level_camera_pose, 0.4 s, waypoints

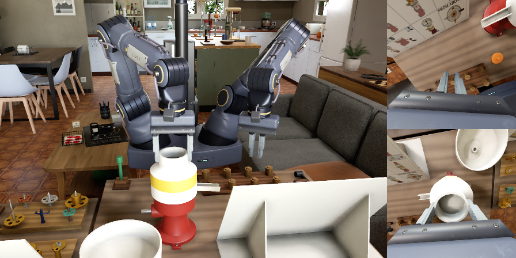R -52 371 763, 0 100 0, -100 0 -6, 74. L 190 411 870, 0 100 0, -92 0 39, 14. Base. Camera 614, 0 36 93, 100 0 0
R487593441500600500400500494074 L548603467500600500408500539014 B500500500

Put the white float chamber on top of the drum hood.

R487593441500600500400500495091 L548603468500600500408500540014 B501500500
